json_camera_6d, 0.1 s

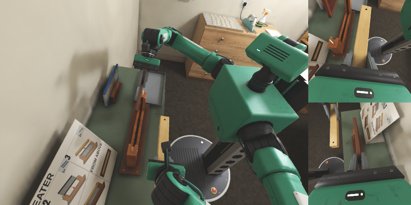R -54 -81 693, -22 97 9, -97 -21 -10, 12. L 31 210 573, -4 -2 100, 99 14 4, 40. Base. Camera 786, 12 -66 -74
{"right": {"position": [-0.054, -0.081, 0.693], "rotation": [0.081, 0.106, -0.991, -0.973, -0.209, -0.101], "gripper": 0.012}, "left": {"position": [0.031, 0.210, 0.573], "rotation": [0.145, -0.989, -0.012, 0.989, 0.144, 0.037], "gripper": 0.040}, "base": [0.000, 0.000, 0.000]}

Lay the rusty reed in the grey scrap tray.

{"right": {"position": [-0.052, -0.117, 0.734], "rotation": [0.131, 0.121, -0.984, -0.951, -0.264, -0.160], "gripper": 0.000}, "left": {"position": [0.031, 0.210, 0.572], "rotation": [0.145, -0.989, -0.012, 0.989, 0.144, 0.037], "gripper": 0.030}, "base": [0.000, 0.000, 0.000]}
